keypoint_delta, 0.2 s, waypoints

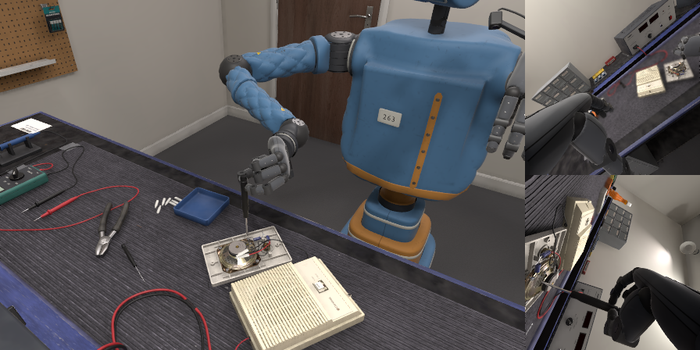R -39 395 562, -85 14 -51, 46 -28 -84, 0, tips 17 34 108, 25 55 109, 6 45 63, -14 43 56. L 403 268 532, 0 100 0, 55 0 83, 96, tips 17 13 122, 29 -106 123, 6 -107 125, -18 -107 121. Camera 548, 0 55 83, 100 0 0

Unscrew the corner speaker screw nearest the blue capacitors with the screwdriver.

R511499473481506559472507555t502511495i499489492m500500501r500500500 L500500500500500500500500500
